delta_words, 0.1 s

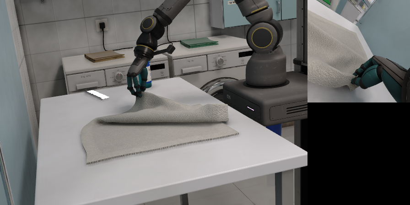R -77 312 1200, 0 100 0, -66 0 -75, 1, tips 12 28 105, 18 42 105, 3 41 105. Camera 374, -3 28 96, 99 10 0

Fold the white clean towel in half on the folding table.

R left 19 up 48 near 41 tipaway 0 close 1t505532484i498479488m502491495
